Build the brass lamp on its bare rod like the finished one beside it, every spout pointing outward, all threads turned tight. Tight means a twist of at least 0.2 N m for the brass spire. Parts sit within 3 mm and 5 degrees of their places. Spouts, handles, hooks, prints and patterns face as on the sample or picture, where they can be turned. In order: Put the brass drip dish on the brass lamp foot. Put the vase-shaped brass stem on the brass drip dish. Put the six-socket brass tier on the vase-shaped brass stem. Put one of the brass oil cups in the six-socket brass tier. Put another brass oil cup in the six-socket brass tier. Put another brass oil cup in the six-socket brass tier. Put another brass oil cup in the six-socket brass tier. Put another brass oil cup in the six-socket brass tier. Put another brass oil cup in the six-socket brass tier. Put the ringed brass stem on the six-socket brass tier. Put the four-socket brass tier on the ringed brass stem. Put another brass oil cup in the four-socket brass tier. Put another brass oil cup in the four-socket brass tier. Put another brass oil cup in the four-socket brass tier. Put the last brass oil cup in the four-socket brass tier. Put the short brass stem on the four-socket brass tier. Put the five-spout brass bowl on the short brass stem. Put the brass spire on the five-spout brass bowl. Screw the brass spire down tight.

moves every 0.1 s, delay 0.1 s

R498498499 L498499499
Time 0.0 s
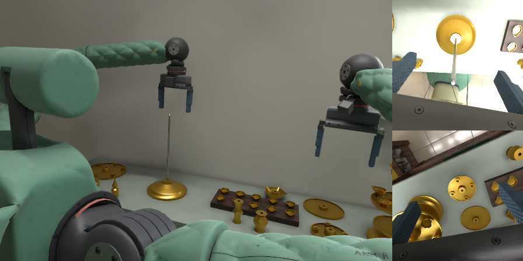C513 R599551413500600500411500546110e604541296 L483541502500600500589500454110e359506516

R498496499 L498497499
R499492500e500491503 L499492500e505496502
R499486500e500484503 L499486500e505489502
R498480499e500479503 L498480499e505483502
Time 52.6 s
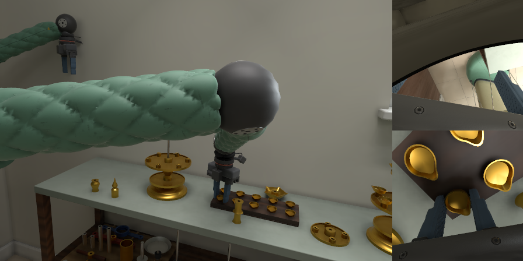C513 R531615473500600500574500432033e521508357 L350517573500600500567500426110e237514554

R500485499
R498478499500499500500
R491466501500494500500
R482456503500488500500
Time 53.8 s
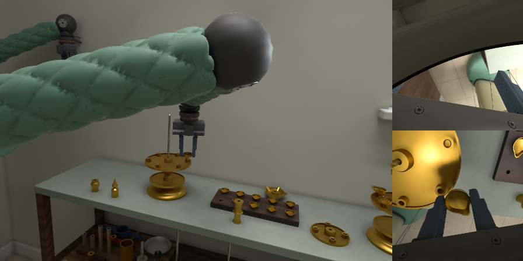C513 R494578480501600500599499514033e517490360 L350517573500600500567500426110e237514554

R486502497500489501500
R495511497
R500509498
R501503499
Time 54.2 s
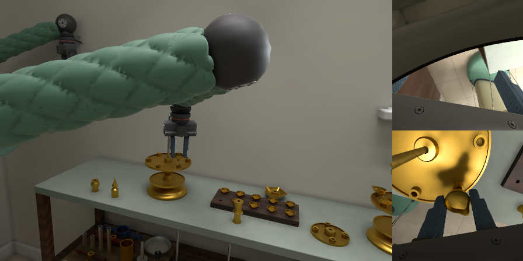C513 R490581480500600500597500523033e517491361 L350516573500600500567500426110e237514554

hold
hold
hold
R500501498
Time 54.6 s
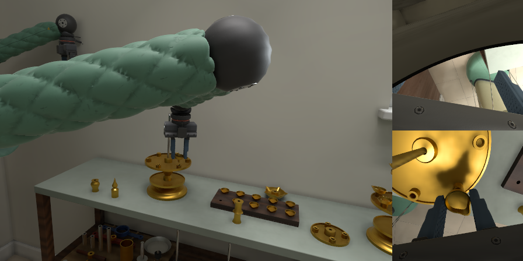C513 R490581480500600500597500523033e517491361 L350517573500600500567500426110e237514554

R501503498
R501505499
R501505499
R500504499
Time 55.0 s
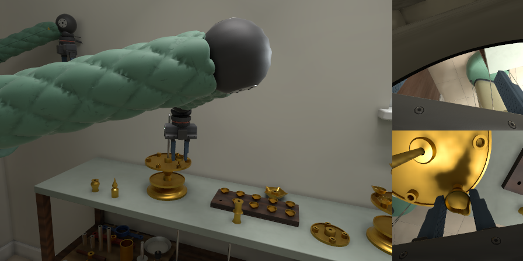C513 R491583480500600500597500523033e517493361 L350517573500600500567500426110e237514554

R499504498
R499504498
R500504499
R500504499
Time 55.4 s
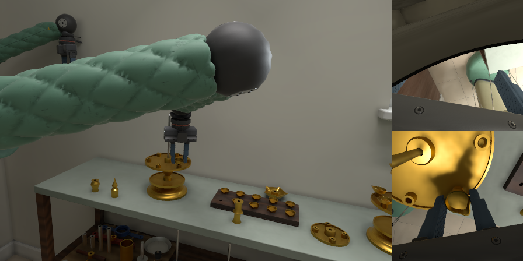C513 R491585480500600500597500523033e518494361 L350517573500600500567500426110e237514554

hold
R500500498
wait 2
R500499499500499500510
R500499499500499500509
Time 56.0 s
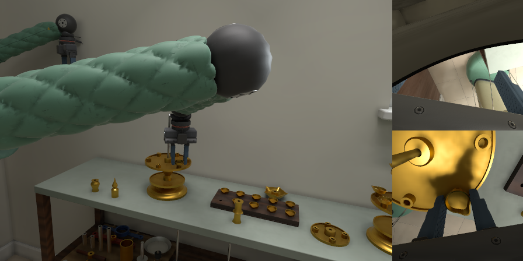C513 R491586480500600500597500523033e518494362 L350517573500600500567500426110e237514554

hold
hold
R500497498
R500486498500501500500
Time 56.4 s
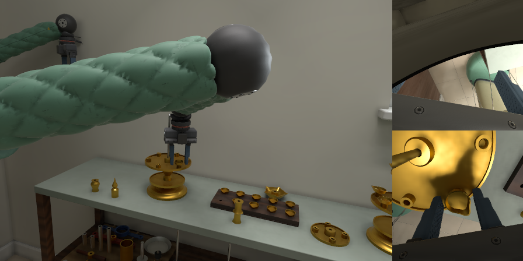C513 R491586480500600500597500524042e518494362 L350517573500600500567500426110e237514554

R502474499500502500503e497489501
R512462501501506500500e496486498
R526456503500512500500e495484498
R542463506500519500500
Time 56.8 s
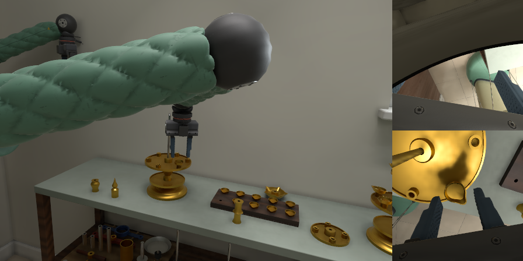C513 R494574481500600500598500518045e516488358 L350517573500600500567500426110e237514554

R552476509500524500500
R557497510500527500500
R554515510500528500500
R545534508500528499500e503517520
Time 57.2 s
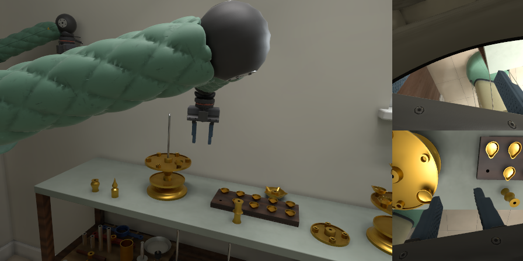C513 R516568485499600500598501482045e516489360 L350517573500600500567500426110e237514554

R536546506500527499500e503519522
R528553504501526499500
R525556503501526499500
R518552502500519499500
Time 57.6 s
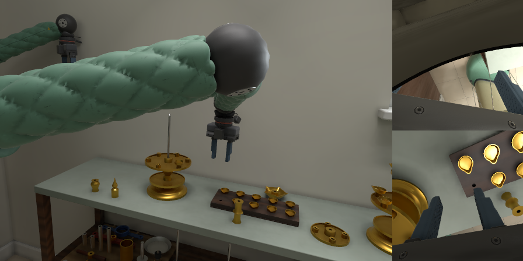C513 R531588487500600500583500445045e518498366 L350517573500600500567500426110e237514554

R511547501500512500500
R504533500e501518516
R501520499
R499508498
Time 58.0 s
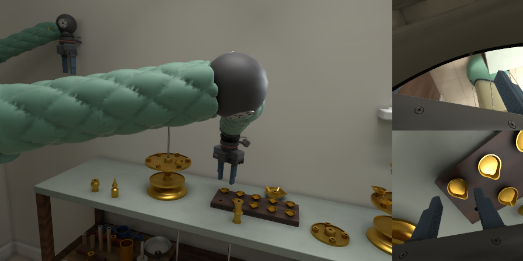C513 R536606488499600500574500432045e519504371 L351517573500600500567500426110e237514554

hold
hold
hold
R500505499
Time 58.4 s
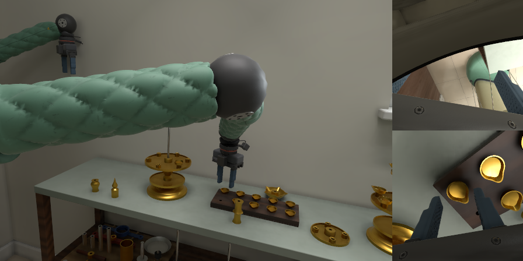C513 R536608488500600500574500433045e519505371 L350516573500600500567500426110e237514554

R500512499
R500515499
R500513499
R499509498
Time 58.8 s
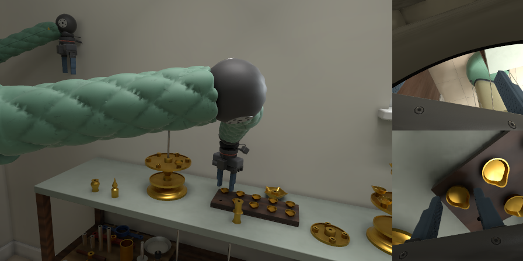C513 R536613488500600500574500433045e520508372 L350517573500600500567500426110e237514554

R499505498
hold
hold
R501498499500501500460
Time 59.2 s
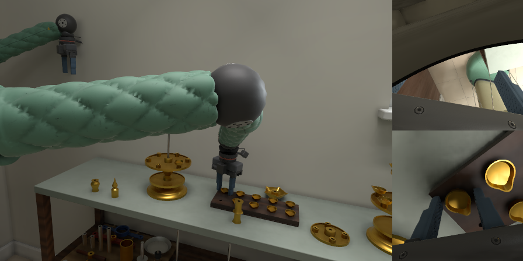C513 R535615488500600500574500433045e520509372 L350516573500600500567500426110e237514554

R501499499500501500460
R500499499500500500460
R499499499500500500466
hold
